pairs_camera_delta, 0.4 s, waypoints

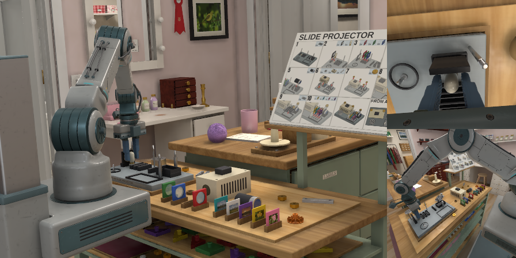R -221 97 2046, 6 98 17, 73 -16 66, 29. Base. Camera 505, -5 -98 -17

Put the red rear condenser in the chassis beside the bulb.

position x=+14 y=-30 z=-35 rotation rx=+0.4 ry=+6.2 rz=+1.1 | base forward=+0 left=+0 turn_left=+0.0
